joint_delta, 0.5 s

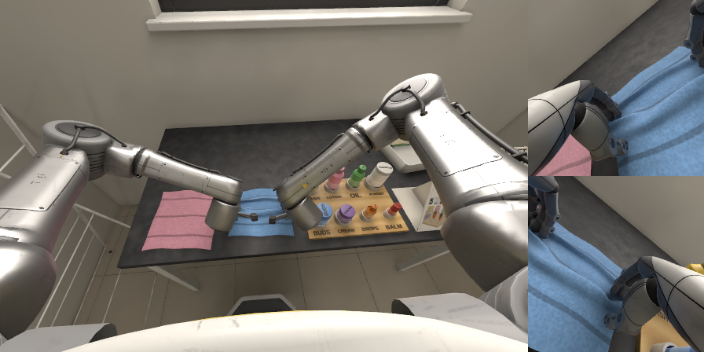R joints 81 35 -116 118 -158 73 -53, 478 -113 18, 4 0 -100, 100 1 4, 38, tips 14 24 134, 25 76 135, 7 80 135, -12 78 131. L joints 71 36 -101 114 -157 78 -66, 490 76 18, 4 0 -100, -100 -1 -4, 41, tips 14 -22 133, 25 -78 135, 7 -81 134, -11 -77 132. Torso joints 800. Base. Head -4 52. Camera 129 -5 691, 61 -4 -79, -7 -100 0

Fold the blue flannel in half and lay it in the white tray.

R496499499495494500502501t500499500i500502500m500500500r500500500 L497498499497495500502501t500500501i500499501m500501501r500499500 B500500500
